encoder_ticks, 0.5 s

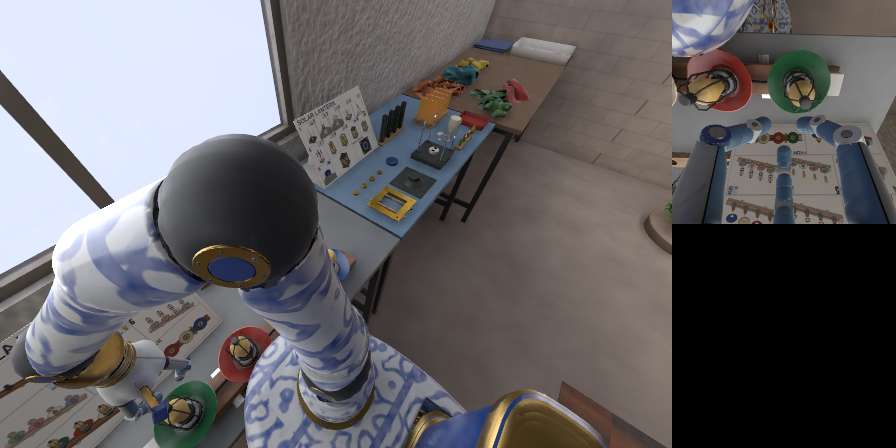R joints -17 4 26 130 -6 45 -14, 308 210 1026, 5 -1 -100, 49 87 2, 35, tips 0 -25 146, 21 13 147, -23 13 146. Torso joints 581. Base. Camera -12 90 1602, 41 -51 -76, -78 -62 0
1857,2095,2342,3528,1983,2554,1889,35,0,-25,146,21,13,147,-23,13,146,581,0,0,2048

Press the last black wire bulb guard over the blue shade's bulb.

2002,2160,2238,3467,1978,2546,1641,36,0,-25,146,22,13,147,-23,13,146,581,0,0,2048
